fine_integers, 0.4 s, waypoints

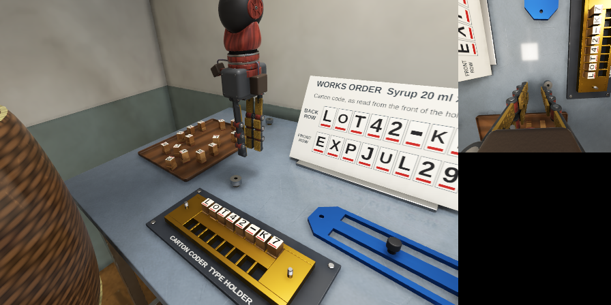R 476 -300 96, -2 0 -100, -91 41 1, 30. Base. Camera -24 -451 370, 81 33 -49, 32 -94 -9
47609,-30001,9588,17036,-26238,-116,3025,0,0,0

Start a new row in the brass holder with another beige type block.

61572,-23456,9516,17099,-26335,-108,3026,14,0,2
